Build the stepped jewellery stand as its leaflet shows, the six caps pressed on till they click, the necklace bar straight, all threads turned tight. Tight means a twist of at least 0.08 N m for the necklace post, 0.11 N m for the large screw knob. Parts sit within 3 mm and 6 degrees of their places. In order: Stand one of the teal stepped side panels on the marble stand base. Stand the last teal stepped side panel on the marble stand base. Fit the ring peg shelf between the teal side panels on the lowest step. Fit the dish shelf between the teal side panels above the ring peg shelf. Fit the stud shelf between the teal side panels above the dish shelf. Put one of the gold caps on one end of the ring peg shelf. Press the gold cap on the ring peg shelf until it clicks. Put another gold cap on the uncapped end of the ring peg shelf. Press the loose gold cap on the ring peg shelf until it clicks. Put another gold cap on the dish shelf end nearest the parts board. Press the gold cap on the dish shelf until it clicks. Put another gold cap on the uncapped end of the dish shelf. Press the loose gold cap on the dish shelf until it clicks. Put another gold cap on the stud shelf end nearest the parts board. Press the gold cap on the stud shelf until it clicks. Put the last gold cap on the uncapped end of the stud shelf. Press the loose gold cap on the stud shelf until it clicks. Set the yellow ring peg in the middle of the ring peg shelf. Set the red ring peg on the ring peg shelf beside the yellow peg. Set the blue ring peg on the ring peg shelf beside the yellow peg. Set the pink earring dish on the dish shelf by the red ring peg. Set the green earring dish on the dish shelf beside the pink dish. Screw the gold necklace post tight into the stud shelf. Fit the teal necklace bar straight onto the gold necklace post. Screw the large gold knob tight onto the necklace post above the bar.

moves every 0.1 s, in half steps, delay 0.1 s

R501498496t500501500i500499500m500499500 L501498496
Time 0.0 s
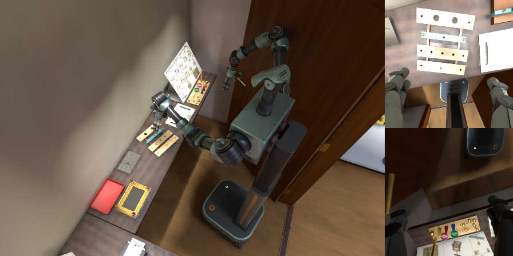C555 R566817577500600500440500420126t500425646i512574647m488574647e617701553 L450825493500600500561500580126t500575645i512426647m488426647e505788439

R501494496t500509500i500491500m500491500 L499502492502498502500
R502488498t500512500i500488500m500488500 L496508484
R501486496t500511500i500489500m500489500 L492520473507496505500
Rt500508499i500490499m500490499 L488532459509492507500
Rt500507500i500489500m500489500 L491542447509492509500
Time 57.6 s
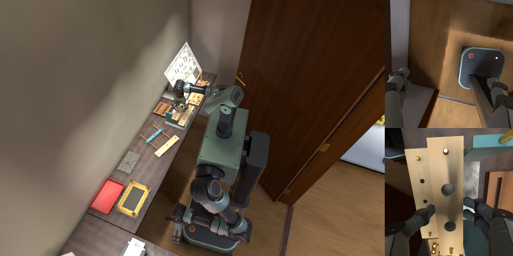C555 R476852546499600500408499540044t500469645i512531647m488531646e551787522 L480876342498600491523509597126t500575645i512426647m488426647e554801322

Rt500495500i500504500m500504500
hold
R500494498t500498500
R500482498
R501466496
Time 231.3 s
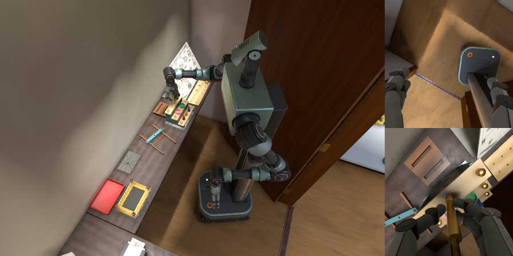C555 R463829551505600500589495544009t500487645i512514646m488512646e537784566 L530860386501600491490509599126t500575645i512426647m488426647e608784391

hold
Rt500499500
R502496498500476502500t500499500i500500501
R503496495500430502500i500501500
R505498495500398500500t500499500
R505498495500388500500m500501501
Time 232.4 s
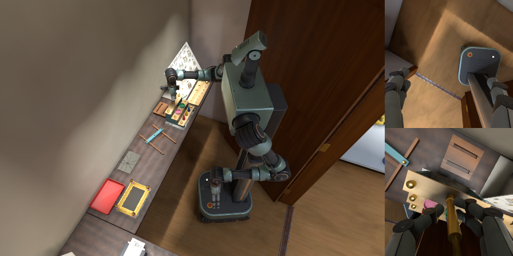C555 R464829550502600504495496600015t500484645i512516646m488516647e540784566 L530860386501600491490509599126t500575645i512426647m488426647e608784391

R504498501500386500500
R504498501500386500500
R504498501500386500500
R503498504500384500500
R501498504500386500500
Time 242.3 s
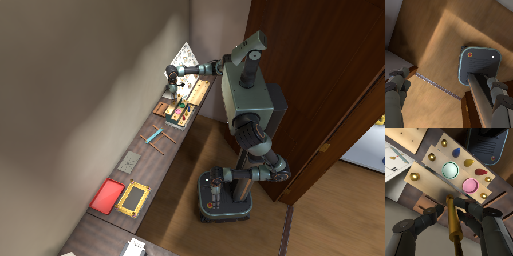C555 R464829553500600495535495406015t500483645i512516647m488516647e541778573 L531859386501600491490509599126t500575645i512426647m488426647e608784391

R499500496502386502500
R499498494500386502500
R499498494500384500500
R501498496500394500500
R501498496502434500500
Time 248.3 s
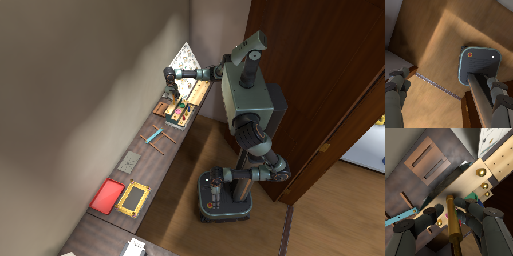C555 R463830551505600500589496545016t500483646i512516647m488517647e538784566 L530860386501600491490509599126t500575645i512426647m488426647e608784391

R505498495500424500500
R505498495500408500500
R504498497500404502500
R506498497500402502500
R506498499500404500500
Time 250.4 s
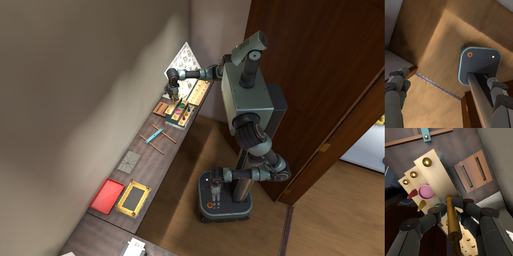C555 R465829551499600505436495577005t500489647i512512647m488510647e542783567 L531859386501600491490509599126t500575645i512426647m488426647e608784391

Rt500512496i500491498m500495497
Rt500513496
R502498498500508500500t500511496m500495497
R500500498500548500500i500491497m500494497
R498500498500592500500
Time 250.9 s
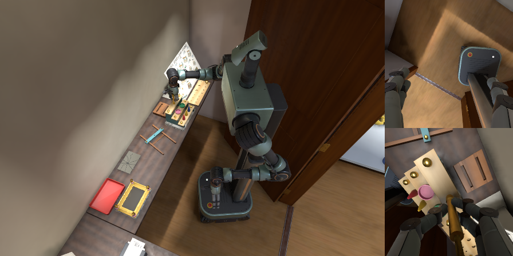C555 R465829551499600505438495578001t500491646i512512647m488508647e542783567 L531859386501600491490509599126t500575645i512426647m488426647e608784391

R496500499500614500500i500490496
R496500499500618500500t500510495i500489496
R496500501500618500500t500512494i500488495m500494497
R496500503500622502500t500513494m500493497
R498500502500618502500
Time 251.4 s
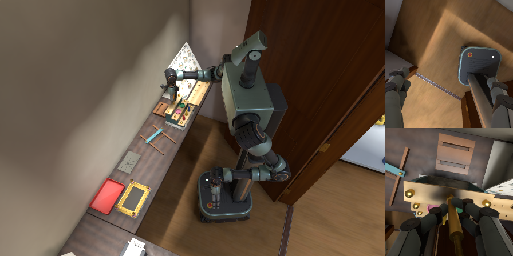C555 R464830550503600503531496595000t500492646i512512647m488507646e539785565 L531860385501600491490509599126t500575645i512426647m488426647e608784391

R498500502500612500500t500513494i500489496m500493497
R500500500500572500500
Rt500511495i500490497m500495498
R502500500500504500500t500512494i500489496m500494497
hold
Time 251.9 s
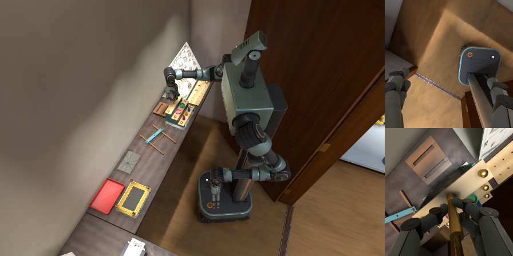C555 R463830551504600501587496548000t500492645i512512647m488506645e538784566 L530860386501600491490509599126t500575645i512426647m488426647e608784391

Rt500510496i500491497m500495498
Rt500503499i500497499m500499500
Rt500499500i500501500m500501500
Rt500498500i500502500m500503500
Rt500497500i500503500m500504500
Rt500496500i500504500m500505500
Rt500488499i500511499m500514501
Ri500512499m500517501
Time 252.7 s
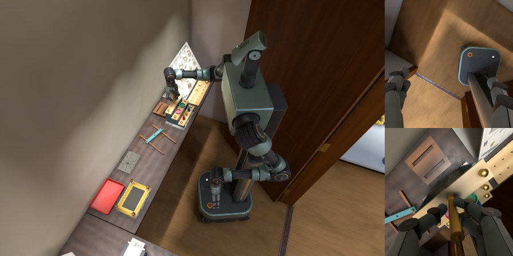C555 R464830551505600501587496548006t500488646i512516647m488508645e538784566 L530860386501600491490509599126t500575645i512426647m488426647e608784391

Rt500492500i500509500m500516502
Ri500500501m500505501
R502496498500498500500i500496500m500499500
R502496498500488500500m500497500
R502498498500476500500
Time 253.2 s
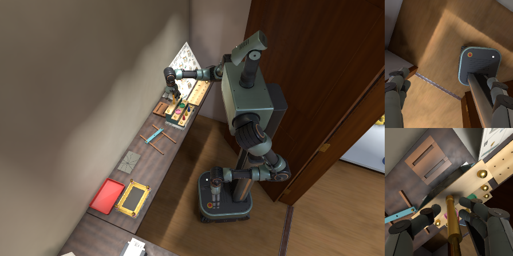C555 R464830551505600501587496549028t500478646i512524647m488523647e538784566 L530859386501600491490509599126t500575645i512426647m488426647e608784391

R504498497500458500500m500499500
R504498497500442500500i500499500
R504498497500424500500
R504498497500412500500
R506498497500404500500
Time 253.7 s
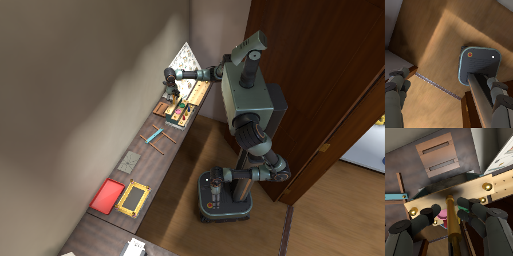C555 R464830551504600502564496577026t500478646i512521646m488522647e538784565 L530859386501600491490509599126t500575645i512426647m488426647e608784391

R506498497500400500500
R506498499500398500500
R506498501500400500500
R506498501500398500500
R506498499500400500500
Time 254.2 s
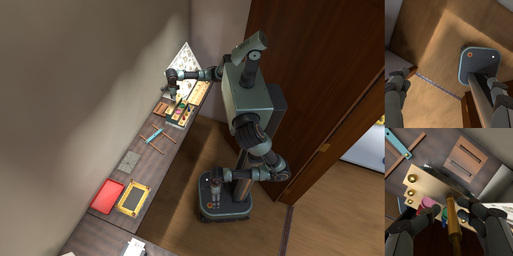C555 R465830551501600505471496596026t500478646i512521646m488522647e541784566 L530859386501600491490509599126t500575645i512426647m488426647e608784391

R504498501500400500500
R505498503502398500500
R502498502508398497500
R502498500515404494500
R501500496527406494500
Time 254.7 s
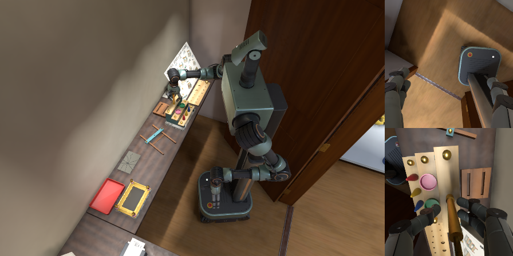C555 R466830551497600505410495543026t500478646i512521646m488522647e543783568 L531859386501600491490509599126t500575645i512426647m488426647e608784391

R501500496536410499500 L500500498
R503500494541412507500
R505498495544414514500
R508498499541416521500
R508500503535418523500
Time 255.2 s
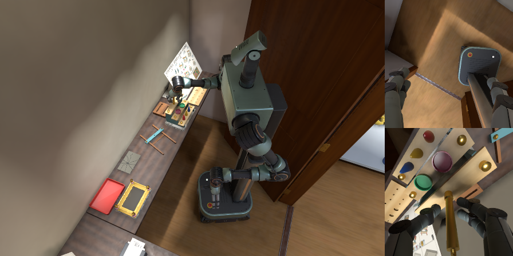C555 R465830551484595528409496459026t500478646i512521646m488522647e552792554 L530860385501600491490509599126t500575645i512426647m488426647e607784391

R507502505528420525500
R505500505519424524500
R504500501510436517500
R502502502506446511500
R500500500501462506500
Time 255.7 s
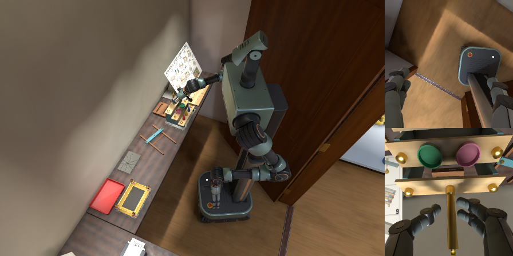C555 R466830552444579525459500409026t500478646i512521646m488521647e571775572 L531860386501600491490509599126t500575645i512426647m488426647e607784391

R500500498498474502500
hold
R502498498500496500500
hold
hold
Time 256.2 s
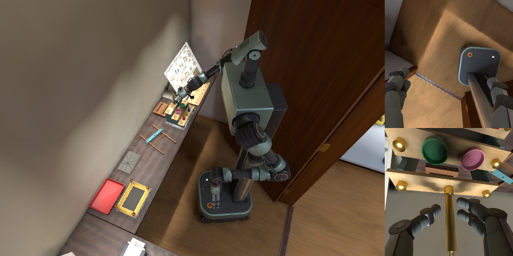C555 R466830552436576510484500401026t500478646i512521646m488521647e568761585 L530860386501600491490509599126t500575645i512426647m488426647e607784391

hold
hold
R498500500
R498500502
hold
hold
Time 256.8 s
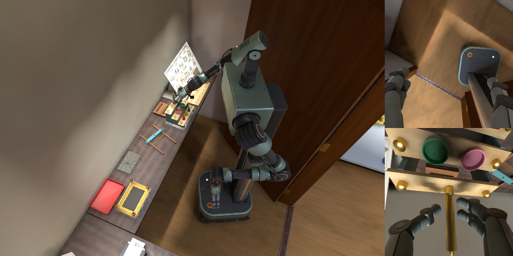C555 R466830552436576510484500401026t500478646i512521646m488521647e567760585 L530860386501600491490509599126t500575645i512426647m488426647e607784391

hold
Rt500505500i500496500m500495500
R500500498
Rt500506500i500496500m500495500
Rt500506500i500495500m500495500
Rt500505500m500495500
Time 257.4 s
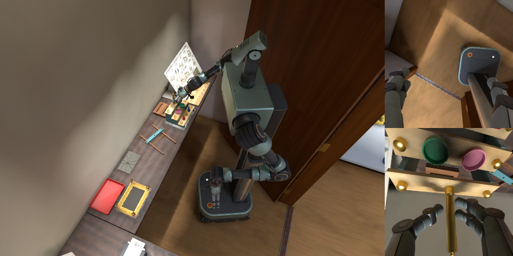C555 R466830552436576510484500401018t500482646i512518646m488517647e568761584 L530860386501600491490509599126t500575645i512426647m488426647e607784391

Rt500505500i500495500m500495500
Rt500505500i500495500m500495500
Rt500501500i500498500m500495500
Rt500505498i500497499m500497499
Rt500514493i500490495m500490495
Rt500523488i500484493m500484492
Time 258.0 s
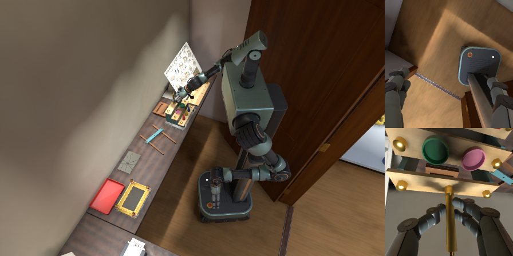C555 R466830552436576510484500401008t500487646i512513647m488512647e568761585 L530860386501600491490509599126t500575645i512426647m488426647e607784391

Rt500524486i500482491m500483491
R500498498500508500500t500523487i500482492m500483492
R499498496500522500500
R501498496500532502500
R501498494500536502500
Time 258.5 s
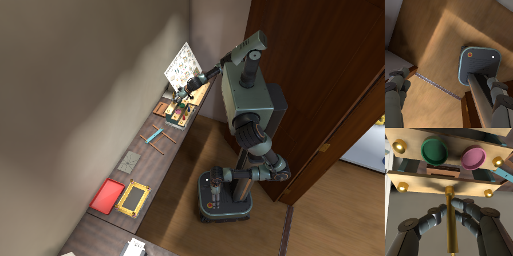C555 R465830552437577514477500403003t500490645i512512646m488510646e570766580 L530859386501600491490509599126t500575645i512426647m488426647e607784391

R499500494502536500500
R499500494502536500500
R499500496500536500500
R499500496500536500500
R499500496500536500500
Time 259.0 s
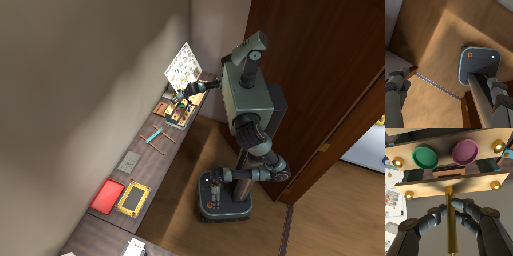C555 R465830551444576532450500413003t500490645i512512645m488510646e573787557 L530860385501600491490509599126t500575645i512426647m488426647e607784391

R499500496500536500500
R500500498502538500500
R500500498502536500500
R497500496500536502500
R498500498502536502500
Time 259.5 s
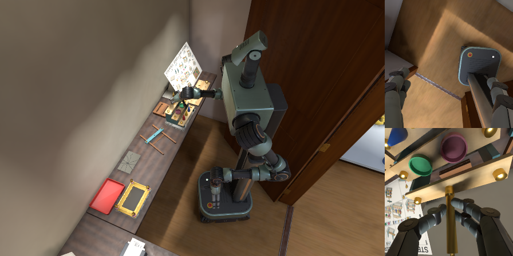C555 R465830551458577548425500434003t500490645i512511645m488509646e566797536 L530860385501600491490509599126t500575645i512426647m488426647e607784391

R498500498502530500500
hold
hold
hold
R500498502500518502500
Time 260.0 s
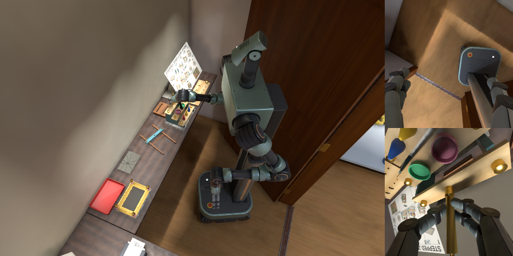C555 R465830551469577556412500452003t500490645i512511645m488509646e561800528 L530860385501600491490509599126t500575645i512426647m488426647e607784391

R498498500500532502500i500484494
R495498497502538500500
R495498497502536500500
R498500498502524500500
hold
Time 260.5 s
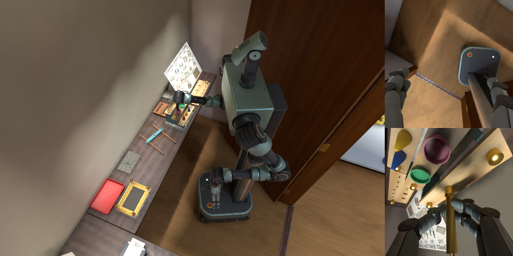C555 R465830551482577562404500472003t500490645i512511645m488508646e552801521 L530860385501600491490509599126t500575645i512426647m488426647e607784391

hold
Rt500518491i500488496m500490495
Rt500506498i500496499m500497499
Rt500499500i500501500m500501500
Rt500498500i500502500m500502500
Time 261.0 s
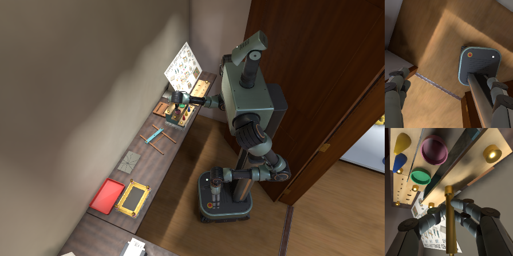C555 R465830551486577563402500478003t500489646i512511645m488508646e551801521 L530860385501600491490509599126t500575645i512426647m488426647e607784391

Rt500497499i500504500m500503499
Rt500497499i500504500m500504499
Rt500487499i500515501m500514500
Rt500487500i500516502m500518501
Ri500510501m500514501
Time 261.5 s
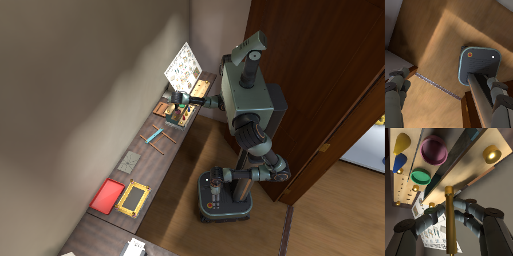C555 R465831551486576563402500479016t500483645i512517645m488515645e551801520 L530860385501600491490509599126t500575645i512426647m488426647e607784391

Ri500503501m500506500
R502498498
R504498483m500499500
R508496467498500500500
R511492462494500501500
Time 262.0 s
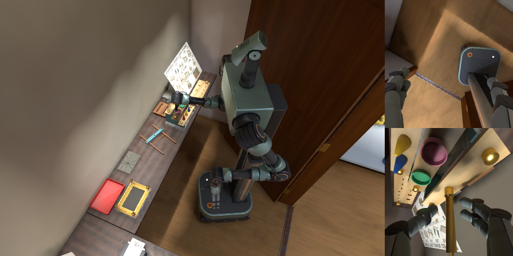C555 R465831549486576563402500479037t500472645i512527647m488527646e551801518 L530860386501600491490509599126t500575645i512426647m488426647e607784391

R508488469488500502500
R498490472482502502500
R484496472478506501500
R471506462474512502500
R461514449470518500500
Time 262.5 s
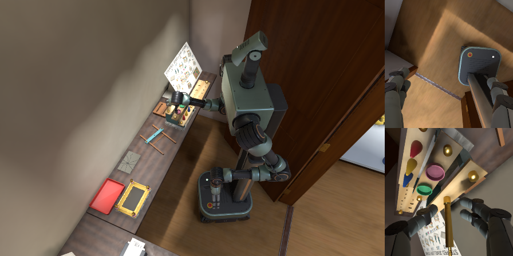C555 R465829540486583554402496481037t500472645i512527647m488526646e549801513 L531860385501600491490509599126t500575645i512426647m488426647e607784391

R455518439468522500500
R453520436467524498500
R455522435467524496500
R457520439469524496500
R455522439471526496500
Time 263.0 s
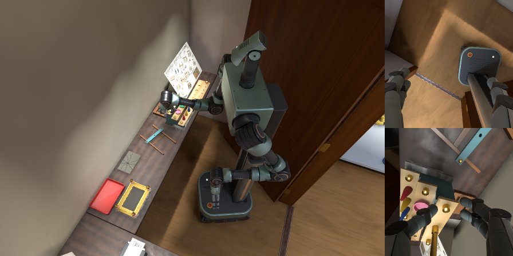C555 R453834524496595530400495502037t500472645i512527647m488526646e532799511 L530860385501600491490509599126t500575645i512426647m488426647e607784391

R455524439473526498500
R456526445476528499500
R457530453478532499500
R461532463484534500500
R466534472490536503500
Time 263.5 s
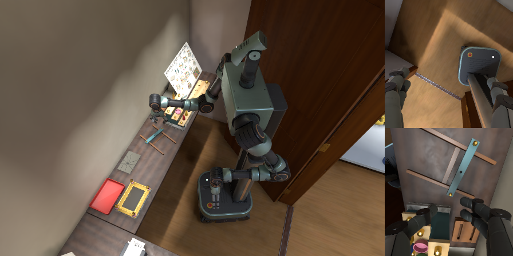C555 R441842508503600508404501529037t500472645i512527647m488526646e517794510 L530860385501600491490509599126t500575645i512426647m488426647e607784391

R469536478493538505500
R470540484495538507500
R472546488497534506500
R476550489497530506500
R487542494499520504500
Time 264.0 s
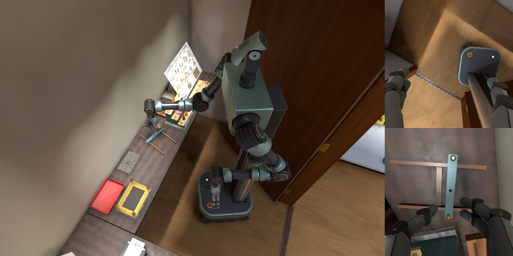C555 R432853502502600501419501559037t500472645i512527647m488526646e510790510 L530860385501600491490509599126t500575645i512426647m488426647e608784391

R496532499500510502500
R500524500
R502520500
R502510502
R502502502
